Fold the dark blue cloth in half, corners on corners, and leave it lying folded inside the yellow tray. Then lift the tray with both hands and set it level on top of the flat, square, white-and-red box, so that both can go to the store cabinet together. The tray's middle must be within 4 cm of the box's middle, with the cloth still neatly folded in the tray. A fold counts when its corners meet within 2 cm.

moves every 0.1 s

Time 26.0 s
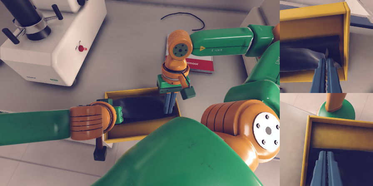C560 R525612298503596472401500489002e572547305 L482612295506590543401509494002e430549256

hold
hold
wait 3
L501500498
hold
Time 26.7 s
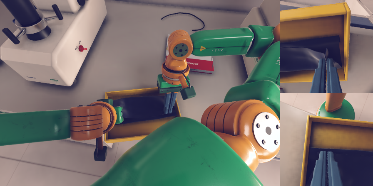C560 R525612298502596472401499489002e572547305 L483612295506590543401509494002e430549256

hold
hold
R500502498 L500502498
R499505498 L500505497
R499508498 L500509495
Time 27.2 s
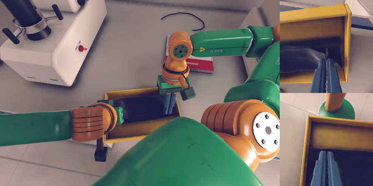C560 R525613298502596472401499489002e572547305 L483612295506590543401510494002e431549256

R500511498 L500512493
R500513498 L501513492
R500513498500500500500 L501513492
R500510499 L501510494
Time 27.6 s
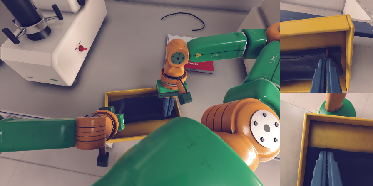C560 R525618298503596472401500489002e571548306 L483617293506590543401510494002e431553256

R499506499 L500507495
hold
hold
hold
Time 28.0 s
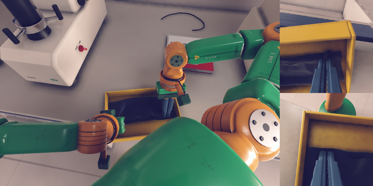C560 R525620298503596472401500489002e571548306 L483620291506590543401510494002e431554256

L500500499500500501500
R500500499
hold
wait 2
R500499498
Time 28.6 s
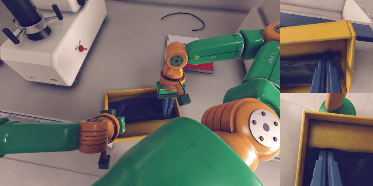C560 R525620298503596472401500489002e571548306 L483620291505590543401509494002e431554257

R500498497
R501498495
R501499493
R501500494
